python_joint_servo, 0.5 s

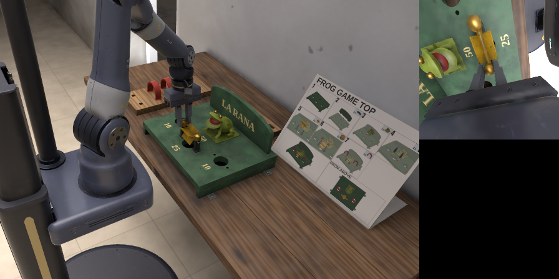R joints -21 20 114 -10 50 117, 358 83 114, 0 -13 -99, -100 0 0, 23. Torso joints 499. Base. Camera -185 -812 832, 47 65 -60, 83 -55 7
arm.servo_j([-0.362, 0.342, 1.984, -0.166, 0.868, 2.044])
arm.gripper.move(0.023)
torso.move(0.499)
base.move(0.000, 0.000, 0.000)

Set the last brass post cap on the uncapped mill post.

arm.servo_j([-0.362, 0.347, 1.986, -0.168, 0.861, 2.046])
arm.gripper.move(0.038)
